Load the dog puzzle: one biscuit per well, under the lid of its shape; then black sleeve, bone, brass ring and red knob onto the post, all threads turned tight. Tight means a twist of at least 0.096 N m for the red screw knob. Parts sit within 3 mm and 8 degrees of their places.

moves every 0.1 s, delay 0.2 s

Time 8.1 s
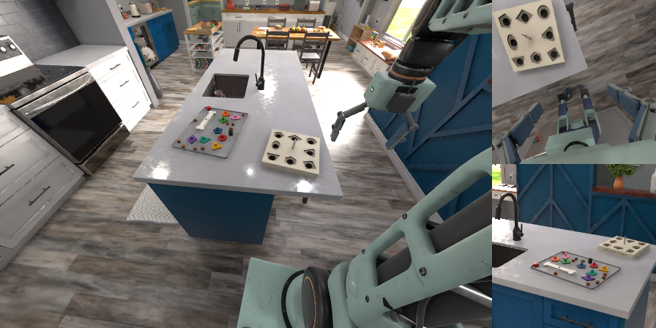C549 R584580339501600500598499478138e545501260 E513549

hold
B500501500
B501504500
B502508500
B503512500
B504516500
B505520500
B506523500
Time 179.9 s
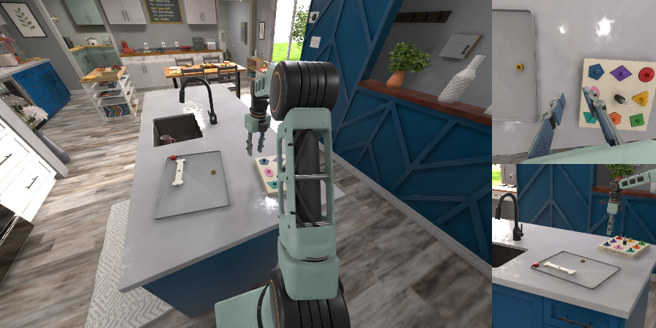C541 R508616409496600507586499550044e524523320 E484541

R449507501502505502500
R448508501503504502500
R448509501503504501500
R447509501503504501500
R449510501503504502500
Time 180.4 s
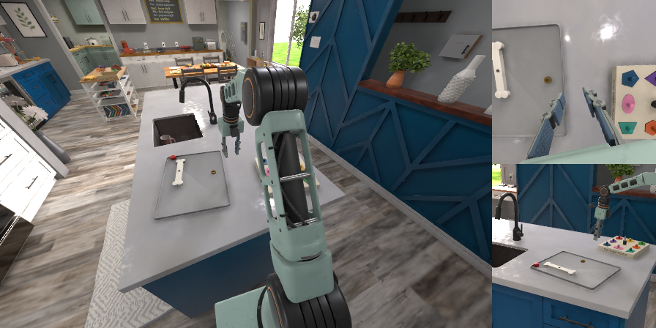C541 R477621409495599513591499542044e509526321 E484541

R449511501503505502500
R449511501503505502500
R449511501503504501500
R450513501503504501500
R449514500503504501500
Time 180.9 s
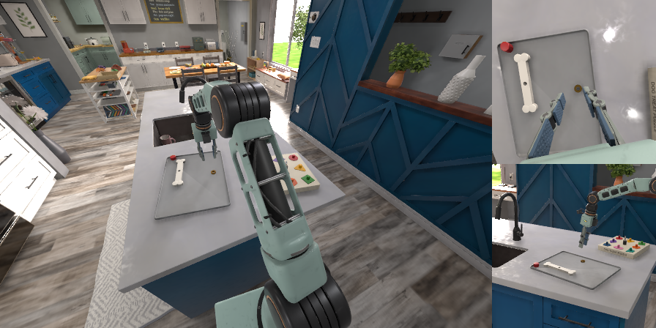C541 R449626410494598519594499534044e495534323 E484541

R450515501503504502500
R452515501503504502500
R457515501503504501500
R461515500503504501500
R469514501503503501500
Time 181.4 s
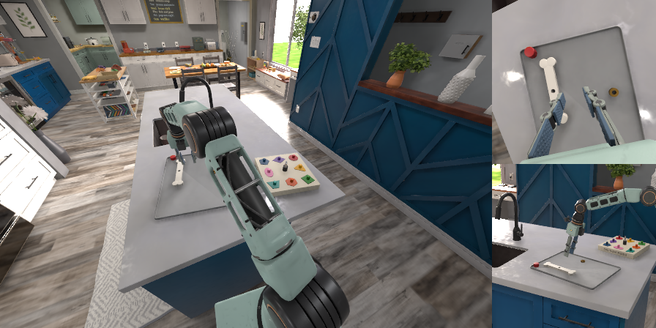C541 R425634410494597523596500527044e482545324 E484541

R476513501502502501500
R483511501
R490510500501501501500
R496506500
hold
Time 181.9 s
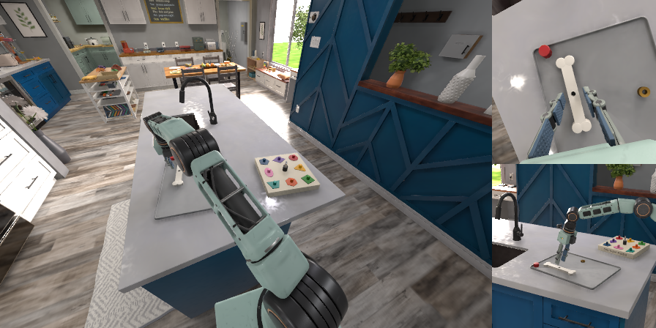C541 R410641410494596527598500522044e471559325 E484541

R500501501
hold
hold
R500507500
R500514500
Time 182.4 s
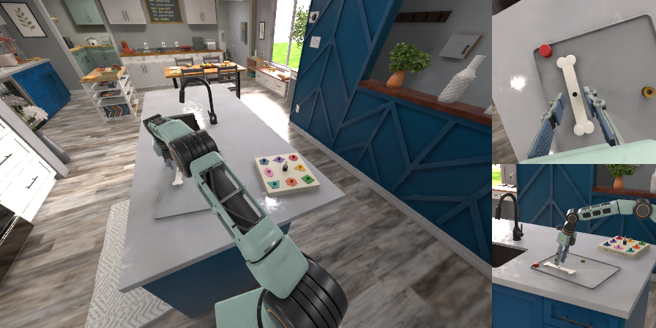C541 R410642410494596527598500522044e471559325 E484541

R500516500
R500512500
R500508500
R500506500
hold
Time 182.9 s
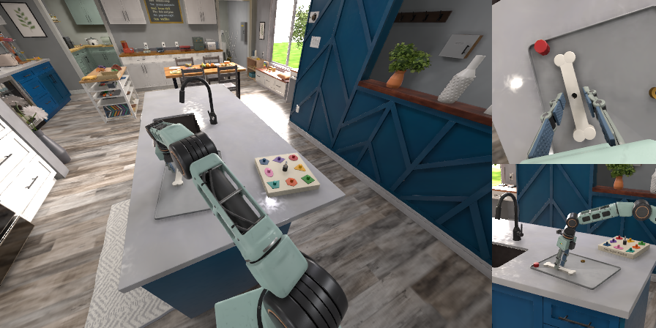C541 R410648410494596527598500522044e470561326 E484541

hold
R500500500500500499460
R500500500500500499460
R500500500500500500460
R500499500500500501468
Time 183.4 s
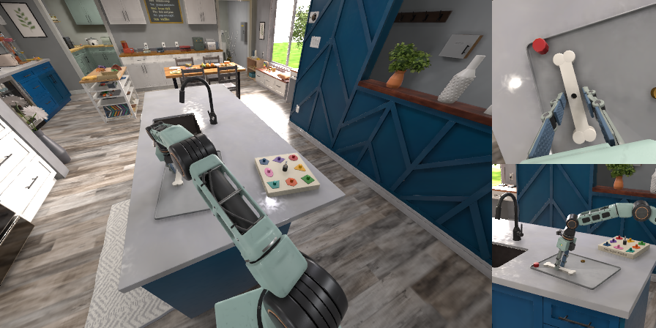C541 R410650410495596527598499522032e470562326 E484541

hold
R500500500
hold
hold
R501492500
R503484500
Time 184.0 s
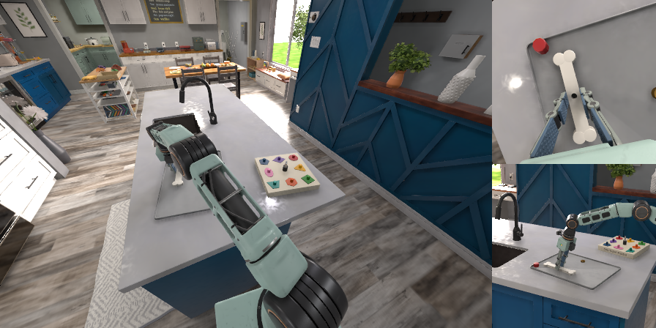C541 R410649410494596527598500522028e470562326 E484541

R511476499
R520472499
R531471500
R540474499
R547477499
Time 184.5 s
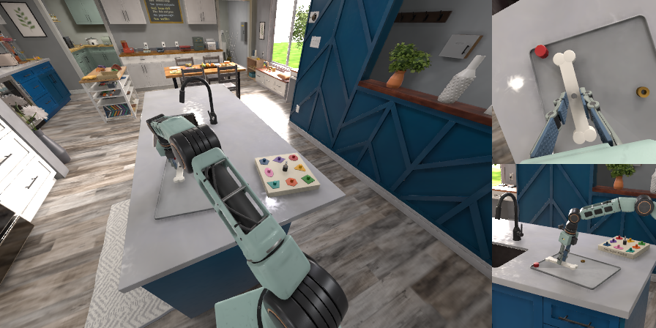C541 R416638410493596527598500522028e476549323 E484541

R549480499
R551484499
R550487498
R551488499500501499500
R552489499
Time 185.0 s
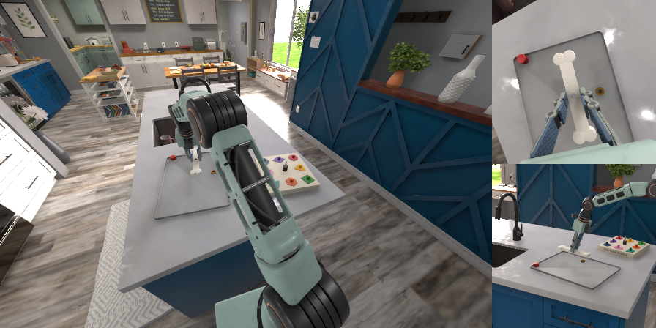C541 R442628409493596527597500522028e492531318 E484541

R552490499
R552492499
R552493499
R552494499
R552494499
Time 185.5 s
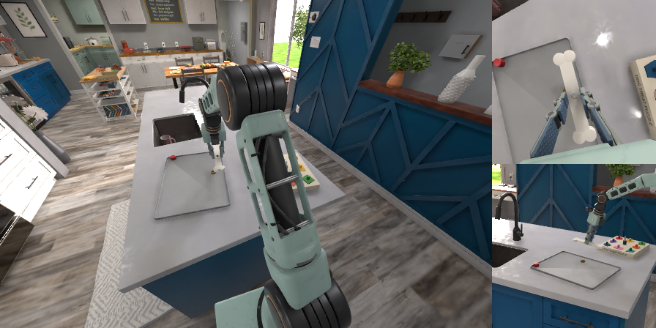C541 R471622409494596528598500522028e507521313 E484541

R552495499
R553496499
R553497499
R552498499
R552498499
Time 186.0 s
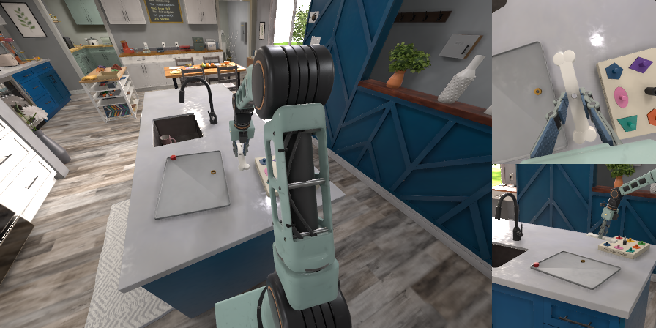C541 R500620408494596528598500522028e519516310 E484541

R553499499
R553500499
R551501499
R549503499
R544504499500501499500
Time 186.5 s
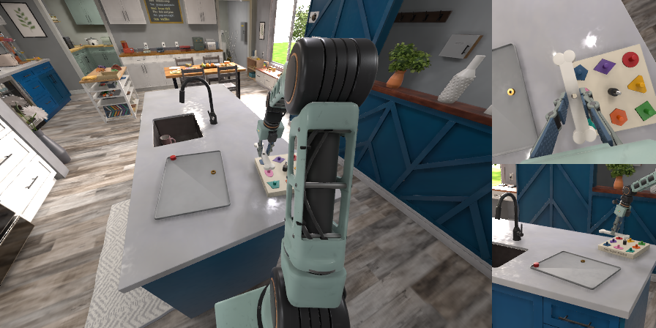C541 R528619408494596527598500522028e530516309 E484541

R538505499
R530507499
R523508499
R514507500
R508506500
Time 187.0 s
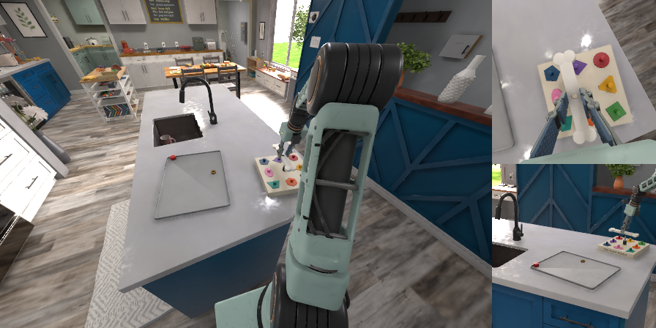C541 R548622408495596527598499521028e536517310 E484541

R503505500
hold
hold
hold
R500503500
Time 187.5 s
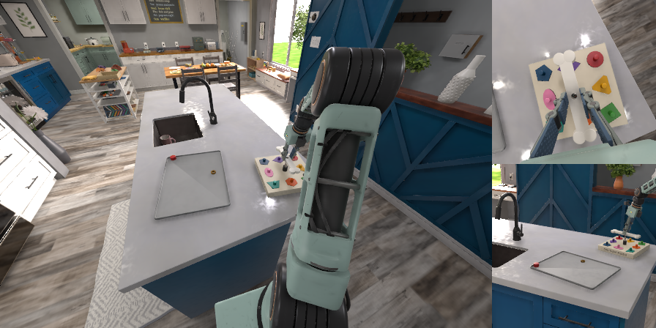C541 R552624408495596527598499521028e538518312 E484541

R500507500
R500509500499500501500
R500508500
R500508500500500500500
R500509499
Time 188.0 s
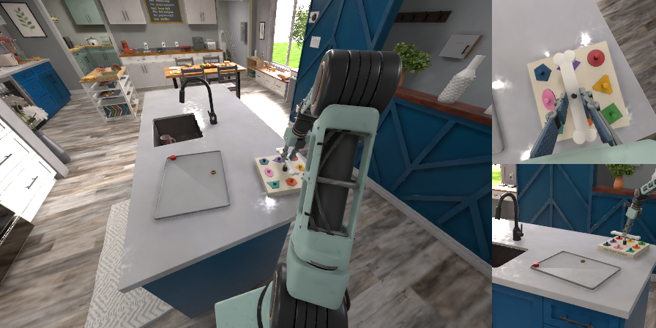C541 R552628408494596527598500521028e539519313 E484541

R500507500
R500505500
hold
hold
hold
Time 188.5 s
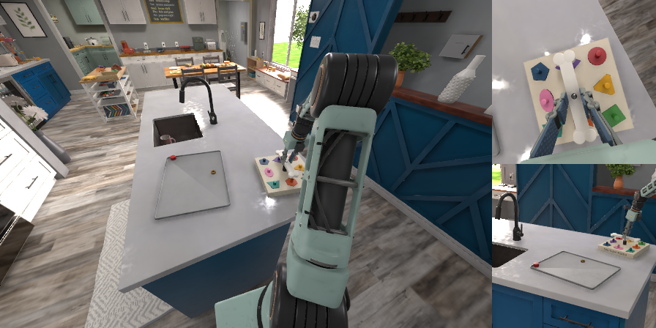C541 R552631407495596527598500521028e539520314 E484541

R500505500
R500510500
R500511500
R500507500
R500503500
hold
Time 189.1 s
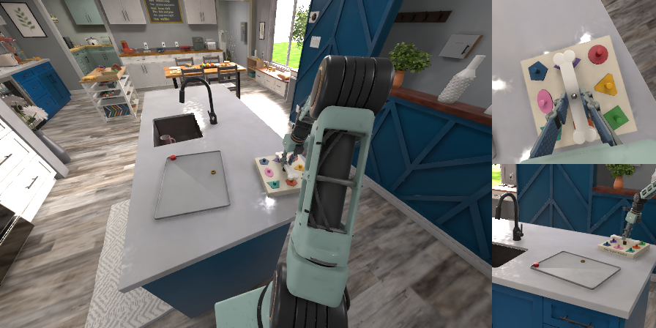C541 R552635407494596527598500521028e540521315 E484541

hold
R500500500500500500510
hold
hold
hold
R500499499
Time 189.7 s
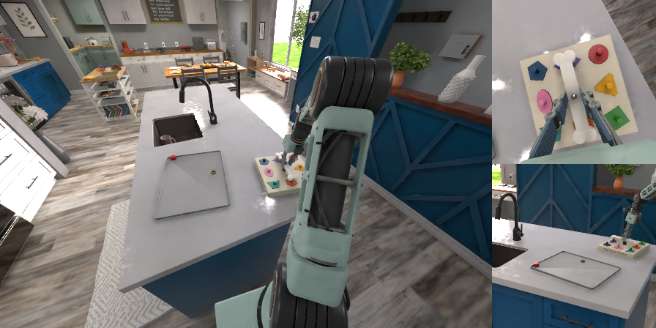C541 R552635408494596527598500521039e540521316 E484541

R500492499
R499482500
R496472501
R489467501499500500504
R472470501497500500500
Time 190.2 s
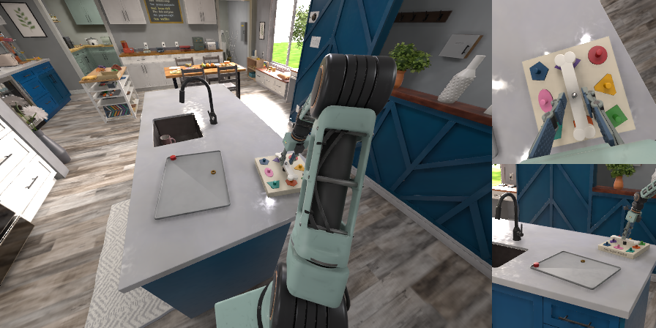C541 R552631407495596527598500521039e539520314 E484541

R456479502496500499500
R447490503496499499500
R445497502496499499500
R445502502496500499500
R446506502496500499500
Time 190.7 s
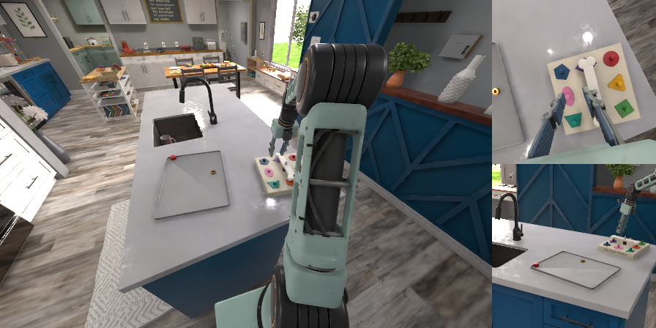C541 R535618408495597522598500521043e531517311 E484541

R445509502496500500500
R446511503496500500500
R446512502496500500500
R446514502496499499500
R446515502497499499500
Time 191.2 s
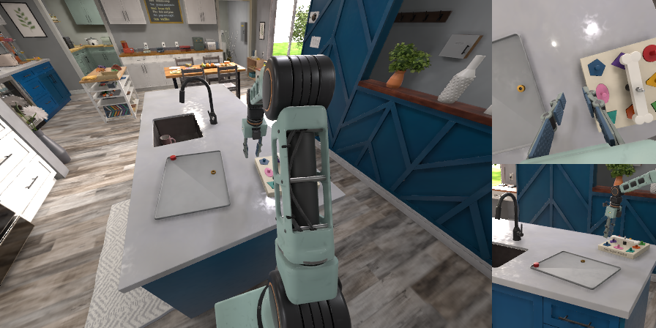C541 R502622409497599514598500521043e516523319 E484541

R447517502497500500500
R450518502496500500500
R451520502496500500500
R456520502497499499500
R463519501497499499500
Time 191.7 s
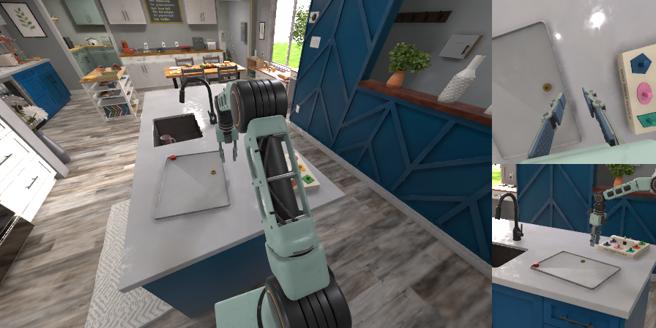C541 R476630410499600507598500522043e504532326 E484541

R471517501497500500500
R479516501498500500500
R488513501499500500500
R493510500
R498505501500500501500
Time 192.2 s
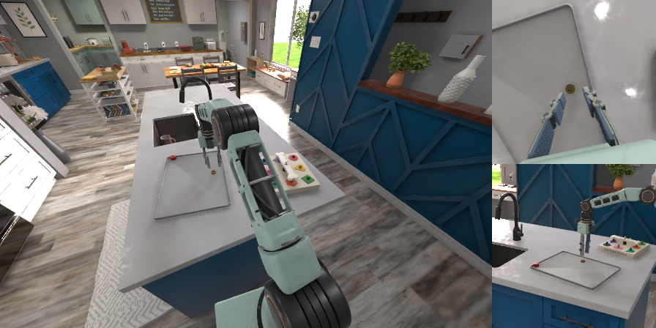C541 R458640411501600501598499522043e494547333 E484541

hold
hold
hold
R500508500
R500516500
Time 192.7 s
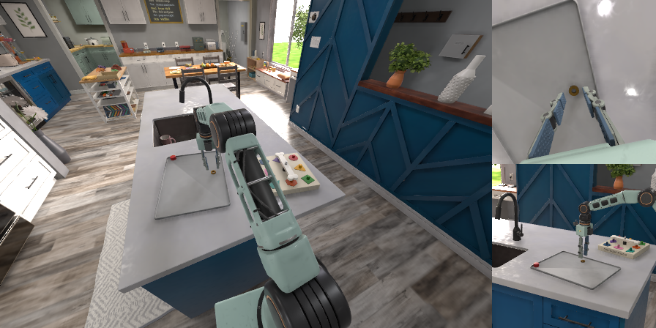C541 R456643411500600501598500522043e493549334 E484541

R500517499
R500512500
R500509500
R500507500
R500503500
